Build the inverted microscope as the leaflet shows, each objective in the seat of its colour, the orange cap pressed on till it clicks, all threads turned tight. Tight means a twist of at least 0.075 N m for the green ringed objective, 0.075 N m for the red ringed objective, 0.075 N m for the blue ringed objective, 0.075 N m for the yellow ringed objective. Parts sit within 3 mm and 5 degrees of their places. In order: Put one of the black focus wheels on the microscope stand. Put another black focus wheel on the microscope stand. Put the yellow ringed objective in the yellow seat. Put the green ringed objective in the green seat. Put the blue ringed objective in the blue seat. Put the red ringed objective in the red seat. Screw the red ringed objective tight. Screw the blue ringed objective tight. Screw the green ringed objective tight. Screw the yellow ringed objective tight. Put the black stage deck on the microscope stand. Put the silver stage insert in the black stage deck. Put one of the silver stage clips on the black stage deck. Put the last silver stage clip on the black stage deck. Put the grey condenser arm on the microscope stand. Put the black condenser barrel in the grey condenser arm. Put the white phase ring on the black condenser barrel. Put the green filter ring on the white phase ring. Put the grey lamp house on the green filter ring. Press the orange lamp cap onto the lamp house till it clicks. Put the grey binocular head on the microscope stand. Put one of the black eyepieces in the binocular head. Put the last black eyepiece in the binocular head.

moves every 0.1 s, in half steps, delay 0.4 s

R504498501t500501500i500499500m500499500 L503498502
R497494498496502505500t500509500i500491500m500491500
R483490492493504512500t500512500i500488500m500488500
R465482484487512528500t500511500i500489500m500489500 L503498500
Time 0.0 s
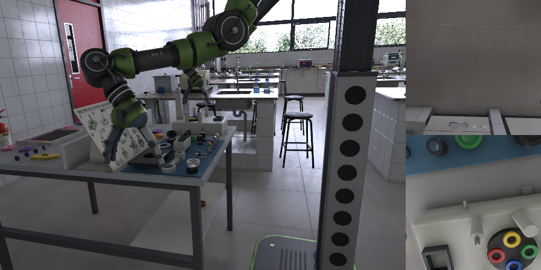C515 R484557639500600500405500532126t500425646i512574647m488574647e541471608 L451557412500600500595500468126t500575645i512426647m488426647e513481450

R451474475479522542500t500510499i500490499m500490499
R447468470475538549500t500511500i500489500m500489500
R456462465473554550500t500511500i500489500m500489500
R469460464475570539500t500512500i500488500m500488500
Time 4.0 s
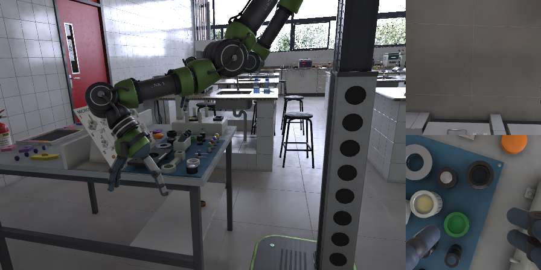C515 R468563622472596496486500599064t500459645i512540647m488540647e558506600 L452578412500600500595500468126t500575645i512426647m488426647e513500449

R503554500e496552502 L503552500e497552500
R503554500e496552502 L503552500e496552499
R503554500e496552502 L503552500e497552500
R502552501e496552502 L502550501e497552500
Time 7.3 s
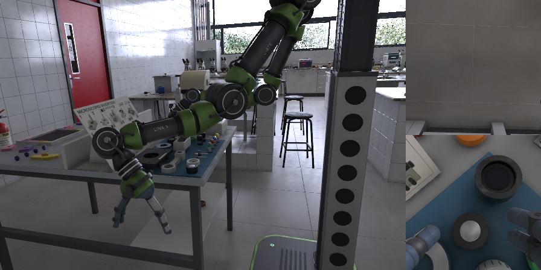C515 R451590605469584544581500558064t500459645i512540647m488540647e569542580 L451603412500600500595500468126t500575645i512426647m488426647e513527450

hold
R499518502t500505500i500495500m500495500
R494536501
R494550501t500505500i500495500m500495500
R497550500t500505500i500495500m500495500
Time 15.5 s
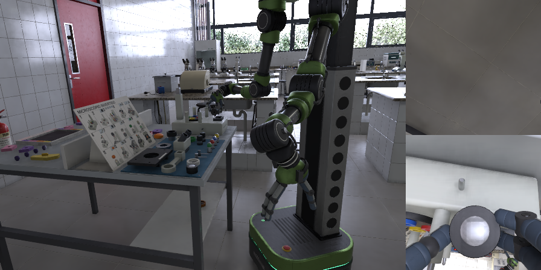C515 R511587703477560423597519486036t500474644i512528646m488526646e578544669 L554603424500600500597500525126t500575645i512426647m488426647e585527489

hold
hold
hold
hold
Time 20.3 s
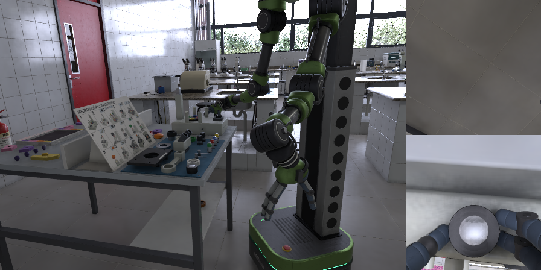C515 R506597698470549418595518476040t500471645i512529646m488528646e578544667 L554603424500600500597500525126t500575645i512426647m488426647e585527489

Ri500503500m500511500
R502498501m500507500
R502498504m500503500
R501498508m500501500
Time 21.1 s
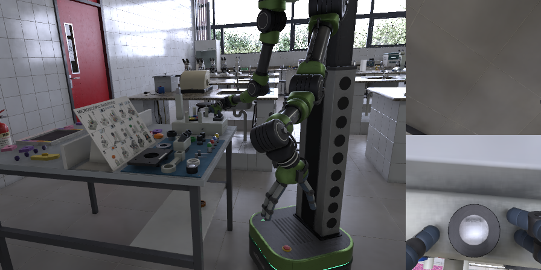C515 R506597698470549418595518476067t500459645i512540646m488547646e577544668 L554603424500600500597500525126t500575645i512426647m488426647e585527489

R406448552524468491500
R374436535536456492500
R353432509545448497500
R346434484552442501500
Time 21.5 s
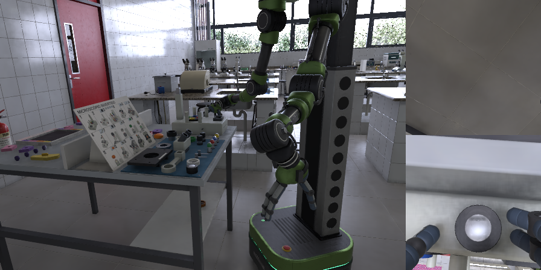C515 R504596703474551418596517479065t500459646i512540646m488542646e573541675 L554603424500600500597500525126t500575645i512426647m488426647e585527489

R354440465554436508500
R363448452556434512500
R375456443554430518500
R387462437550430520500
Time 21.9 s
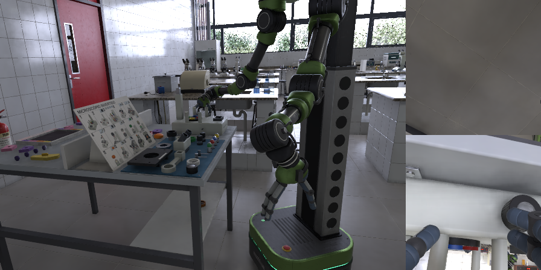C515 R485587709495567426599514506064t500459646i512540646m488540646e554530686 L554603425500600500597500525126t500575645i512426647m488426647e585527489

R399466431548428523500
R410470427544426525500
R422474421541426529500
R431476418538424529500
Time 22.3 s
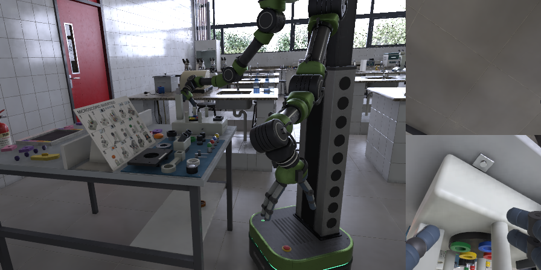C515 R463579702514587452588512547064t500459646i512540646m488540646e536520684 L554603424500600500597500525126t500575645i512426647m488426647e585527489

R442480414534424531500
R453482412532424531500
R465486411530424533500
R474488408529422534500
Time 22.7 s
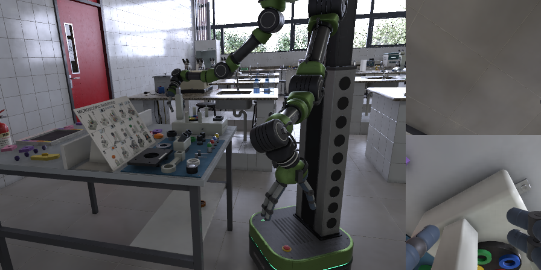C515 R447575691515597482560506580064t500459646i512540646m488540646e526516675 L554603424500600500597500525126t500575645i512426647m488426647e585527489

R485492406525422536500
R493492407524422538500
R501494408522422537500
R509496409521422538500
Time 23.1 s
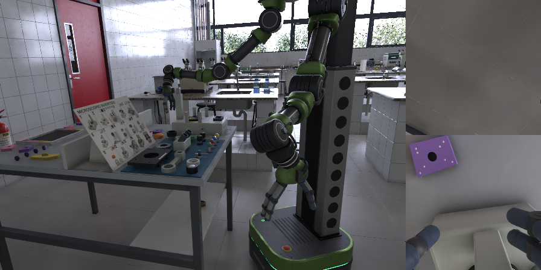C515 R439573678500600504520496598064t500459646i512540646m488540646e525519664 L554603424500600500597500525126t500575645i512426647m488426647e585527489

R515498411521422538500
R519500412520422540500
R521500413520422540500
R524500415520422540500
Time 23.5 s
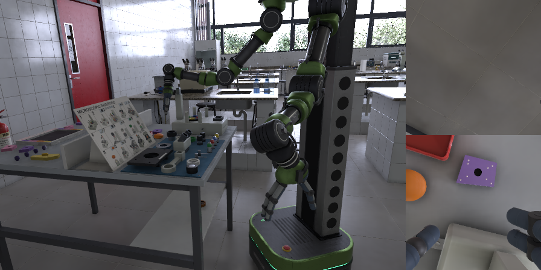C515 R437572663475596513478481596064t500459646i512540646m488540646e532527655 L554603424500600500597500525126t500575645i512426647m488426647e585527489

R524502415518422539500
R527502415518422539500
R528504416518422539500
R528504416518422539500
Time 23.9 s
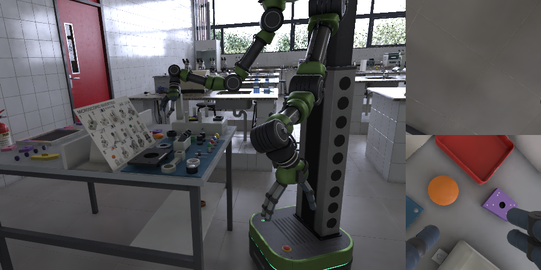C515 R438572648450586507446462575064t500459646i512540646m488540646e543535648 L554603424500600500597500525126t500575645i512426647m488426647e585527489

R527504418520422540500
R527504418521420538500
R530504417521420538500
R530504417521422538500
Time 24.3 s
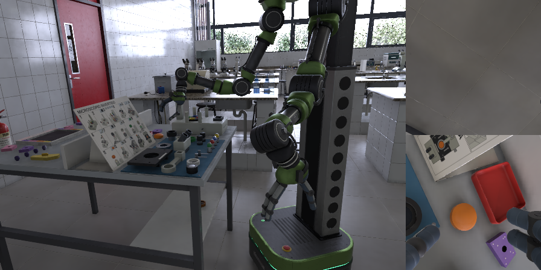C515 R442572633432573490431442542064t500459646i512540646m488540646e553540645 L554603424500600500597500525126t500575645i512426647m488426647e585527489

R530506417521422538500
R528506416523422540500
R527506415524422538500
R528506413524422538500
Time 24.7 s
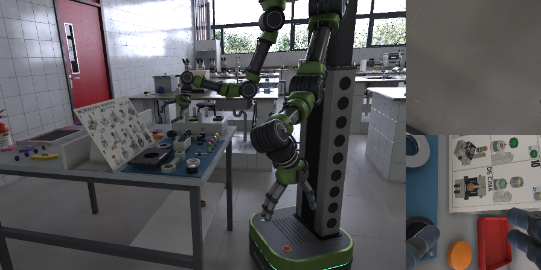C515 R446572619428560466435424503064t500459646i512540646m488540646e560543643 L554603424500600500597500525126t500575645i512426647m488426647e585527489

R529506412524422538500
R530506410525422539500
R530506410527424540500
R530506407528424539500
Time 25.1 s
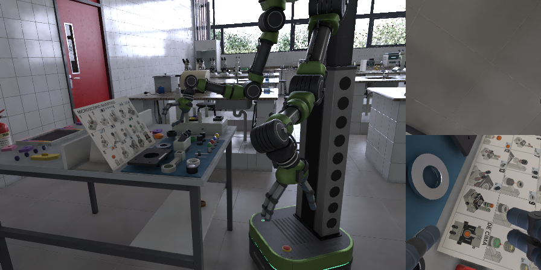C515 R450573604436551443459414469064t500459646i512540646m488540646e564544641 L554603424500600500597500525126t500575645i512426647m488426647e585527489

R531506403530424540500
R530506400530426540500
R534508395530426540500
R535508394530428543500
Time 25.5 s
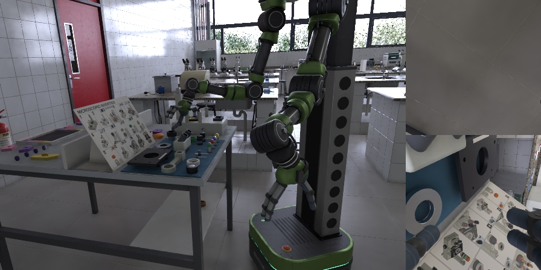C515 R455574589454549426497416446064t500459646i512540646m488540646e564544638 L554603424500600500597500525126t500575645i512426647m488426647e585527489

R537510388530428543500
R541512383532428544500
R542514374533430545500
R546516367535432546500
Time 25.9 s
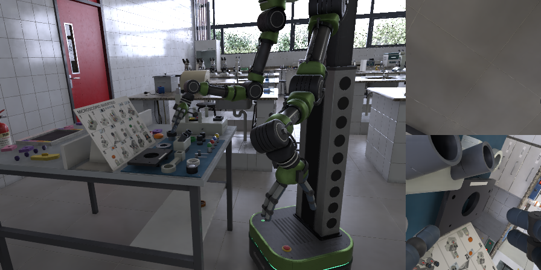C515 R460576572476555420540430440064t500459646i512540646m488540646e562543634 L554603424500600500597500525126t500575645i512426647m488426647e585527489

R550520357535434546500
R553522350533438545500
R554528345530444543500
R554532348528452539500
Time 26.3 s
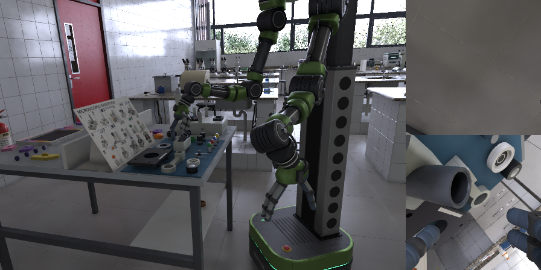C515 R466578552493566425576455453064t500459646i512540646m488540646e559541626 L554603424500600500597500525126t500575645i512426647m488426647e585527489

R551536366523464532500
R544536388516476525500
R532530424510486517500
R519520454
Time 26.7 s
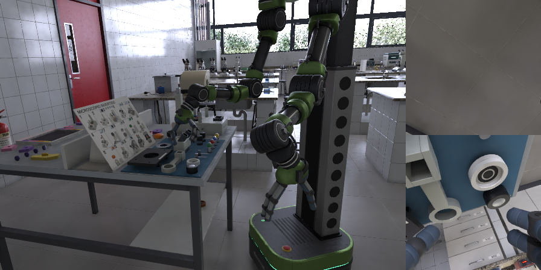C515 R474583527499578438596484478064t500459646i512540646m488540646e557536614 L554603424500600500597500525126t500575645i512426647m488426647e585527489

R510510480
hold
hold
hold
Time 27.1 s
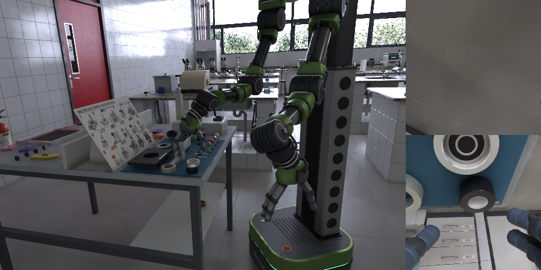C515 R481589510496584446600499491064t500459646i512540646m488540646e556532604 L554604424500600500597500525126t500575645i512426647m488426647e585527489

hold
hold
hold
R502496504
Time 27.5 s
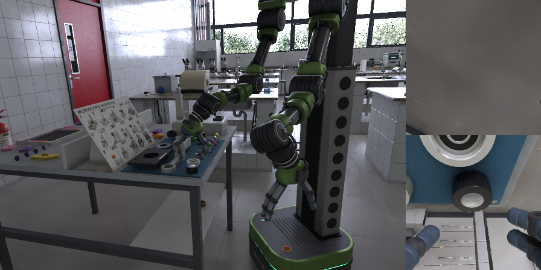C515 R481590508495584446600500491064t500459646i512540646m488540646e556531603 L554603424500600500597500525126t500575645i512426647m488426647e585527489

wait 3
R500516503t500505499i500495500m500495500
R500534503
R500548503t500505500m500495500
R502550504t500505500i500495500m500495500
R502542504t500505500i500495500m500495500
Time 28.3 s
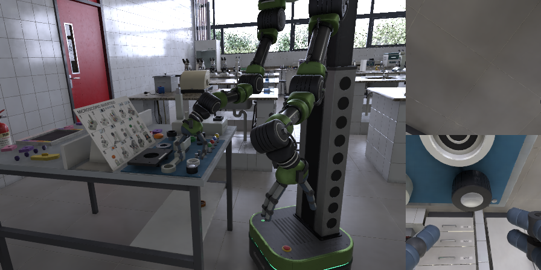C515 R481590508495584446600500491063t500459646i512539646m488539646e556531603 L554603424500600500597500525126t500575645i512426647m488426647e585527489

R500530503t500505500i500495500m500495500
R502518501t500505500i500495500m500495500
R502510501t500505500i500495500m500495500
Rt500505500i500495500m500495500
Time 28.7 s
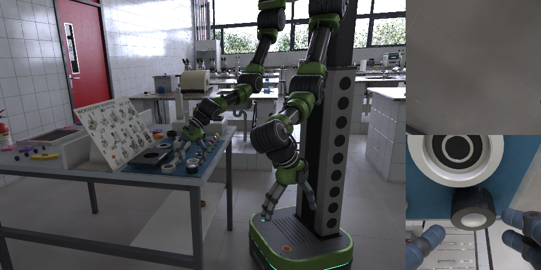C515 R481598508495584446600500491050t500466645i512533646m488533647e555530602 L554603424500600500597500525126t500575645i512426647m488426647e585527489

Rt500501500i500495500m500499500
Ri500499500
Rt500510497i500493498m500492498
Rt500521493i500486496m500484496
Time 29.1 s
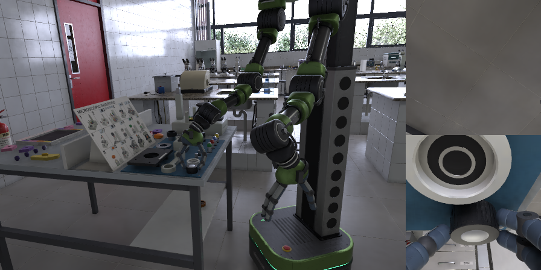C515 R481601508495584446600500491040t500471645i512528646m488529647e554529601 L554603424500600500597500525126t500575645i512426647m488426647e585527489

R502498504t500528490i500480494m500479494
Rt500525491
Rt500525491i500479494m500478494
Rt500524491m500478493
R500492503503500500500
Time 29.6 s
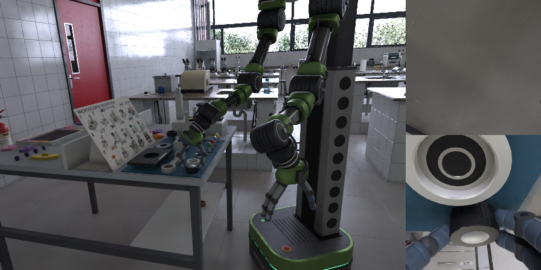C515 R481601508495584446600500491036t500474644i512527646m488528646e554529601 L554603424500600500597500525126t500575645i512426647m488426647e585527489

R500482503506500499500
R500460513512500497500
R502434534525498494500
R507416568537498491500
R510412603550500487500
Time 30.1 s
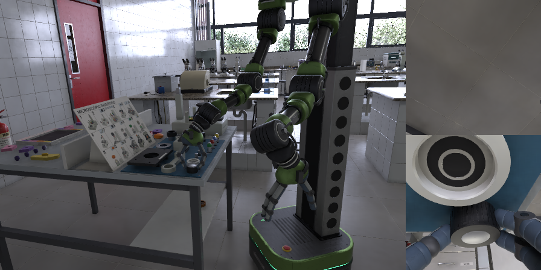C515 R481600508496584447600500491036t500474644i512526646m488527646e554529601 L554603424500600500597500525126t500575645i512426647m488426647e585527489

R514420634554500485500
R514432654556500485500
R515446666555500484500
R514456671554502485500
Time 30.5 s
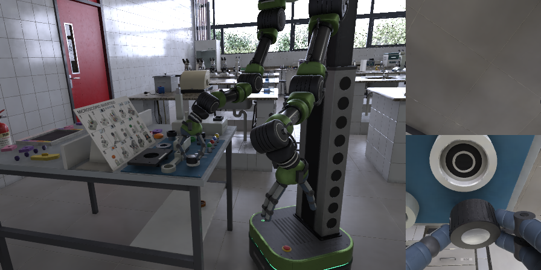C515 R482590517499593462600497491035t500474644i512526646m488527646e555531603 L554604424500600500597500525126t500575645i512426647m488426647e585527489

R516464675554502485500
R516470675555502487500
R515478676556502485500
R512484677556502485500
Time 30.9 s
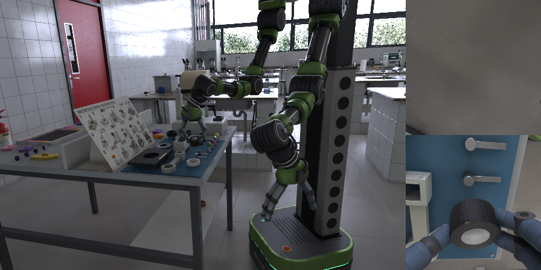C515 R484580543507599491599492489035t500474644i512526646m488527646e556534608 L554603424500600500597500525126t500575645i512426647m488426647e585527489

R508494676556500485500
R505506676558500483500
R500522676558500483500
R496536675558500483500
